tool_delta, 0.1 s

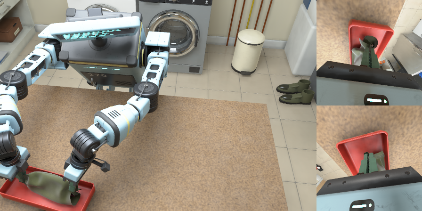R -494 948 576, 0 100 2, 28 -2 96, 4. L -291 919 522, -32 92 -20, -26 -29 -92, 3. Base. Camera 995, 0 70 71, 100 -1 0

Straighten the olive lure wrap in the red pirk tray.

R500495507501500500496 L502508510498501501497 B500500500
